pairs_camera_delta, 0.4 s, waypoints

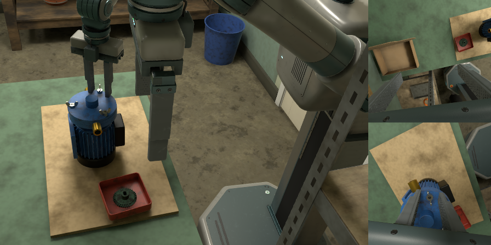R -238 -92 1151, -9 74 66, 96 25 -14, 40. L -49 -8 584, -9 74 67, -20 -67 72, 128. Camera 1761, 9 -74 -66

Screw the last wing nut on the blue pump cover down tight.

R: position x=+0 y=+0 z=-1 rotation rx=+3.0 ry=-23.1 rz=-20.7 | L: position x=+0 y=+0 z=+0 rotation rx=+0.0 ry=+0.0 rz=+0.0
